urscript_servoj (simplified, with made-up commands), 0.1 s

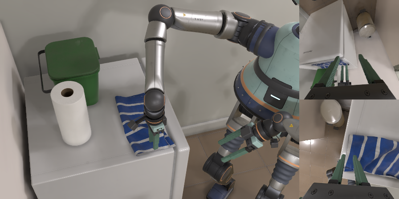R joints -67 140 43 92 -70 60 65, 475 -270 44, 0 0 -100, -44 -90 0, 24. L joints 90 22 -115 131 25 -57 84, 355 -53 63, 46 -54 -71, 76 65 -1, 61. Torso joints 350. Camera 1081 198 1113, -53 -42 -74, -64 77 1
right: servoj([-1.1649, 2.4354, 0.7574, 1.6012, -1.2274, 1.0475, 1.1319])
right: rq_move(178)
left: servoj([1.5650, 0.3899, -2.0094, 2.2778, 0.4323, -0.9893, 1.4747])
left: rq_move(60)
set_torso([0.350])

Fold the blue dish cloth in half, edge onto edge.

right: servoj([-1.1557, 2.4237, 0.7649, 1.6435, -1.2487, 1.0523, 0.9332])
left: servoj([1.5395, 0.3514, -1.9948, 2.2466, 0.4121, -1.0031, 1.4842])
left: rq_move(128)
